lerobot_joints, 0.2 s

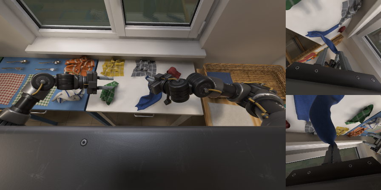R joints 45 33 -76 131 -28 -67 84, 455 -39 1019, 64 49 -59, -60 80 1, 4. L joints 15 45 -23 109 -57 9 -13, 448 177 990, 21 -89 -41, 69 -16 70, 38. Torso joints 864. Base. Head 0 64. Camera 111 0 1539, 44 0 -90, 0 -100 0
{"right_j1.pos": 44.6, "right_j2.pos": 33.3, "right_j3.pos": -75.5, "right_j4.pos": 131.0, "right_j5.pos": -27.8, "right_j6.pos": -66.6, "right_j7.pos": 84.5, "right_grip.pos": 3, "left_j1.pos": 15.3, "left_j2.pos": 45.4, "left_j3.pos": -23.4, "left_j4.pos": 108.5, "left_j5.pos": -56.9, "left_j6.pos": 8.8, "left_j7.pos": -12.6, "left_grip.pos": 35, "t1.pos": 864.3, "forward.pos": 0.0, "left.pos": 0.0, "turn_left.pos": 0.0, "pan.pos": 0.1, "tilt.pos": 64.2}

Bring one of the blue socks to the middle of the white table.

{"right_j1.pos": 48.2, "right_j2.pos": 30.6, "right_j3.pos": -76.1, "right_j4.pos": 125.9, "right_j5.pos": -43.2, "right_j6.pos": -69.2, "right_j7.pos": 104.4, "right_grip.pos": 4, "left_j1.pos": 15.3, "left_j2.pos": 45.3, "left_j3.pos": -23.4, "left_j4.pos": 108.5, "left_j5.pos": -56.8, "left_j6.pos": 8.9, "left_j7.pos": -12.7, "left_grip.pos": 35, "t1.pos": 864.7, "forward.pos": 0.0, "left.pos": 0.0, "turn_left.pos": 0.0, "pan.pos": 0.0, "tilt.pos": 64.2}
